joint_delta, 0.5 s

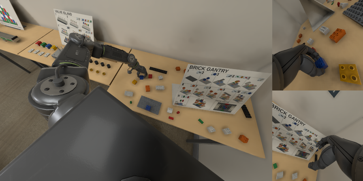R joints 134 71 -127 113 85 -58 34, 513 -309 1126, 0 0 -100, 99 17 0, 54, tips 13 6 105, 20 72 105, 6 73 105, -9 34 55, -18 33 50. L joints 70 58 -108 82 125 -25 -62, 506 288 799, 0 -1 -100, -57 82 -1, 29, tips 13 -17 105, 20 -59 106, 5 -59 106, -8 -34 55, -18 -33 50. Torso joints 766. Base. Camera 105 40 1417, 38 29 -88, 61 -79 0

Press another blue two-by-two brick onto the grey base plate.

R500500500500500500500501t500499500i500500500m500500500r500500500l500500500 L500500500500500500500483t502478494i499511497m500511496r500500497l501500498 B500500500
